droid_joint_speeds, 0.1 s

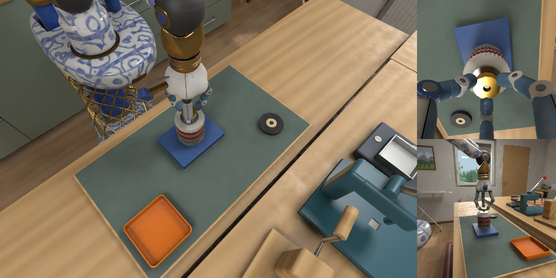R joints 2 23 4 98 -2 59 -137, 524 11 956, 0 0 -100, -76 65 0, 30, tips 0 -23 146, 20 11 146, -20 12 146. Torso joints 491. Base. Camera 786 -190 1411, -33 35 -88, 69 72 2

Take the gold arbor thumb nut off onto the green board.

[0.26, 0.04, 0.37, -0.03, -0.18, 0.02, -1.60, 0.89, 0.000, 0.000, 0.000, 0.000, 0.000, 0.000, 0.000, 0.000, 0.000, 0.000, 0.000, 0.000, 0.00]
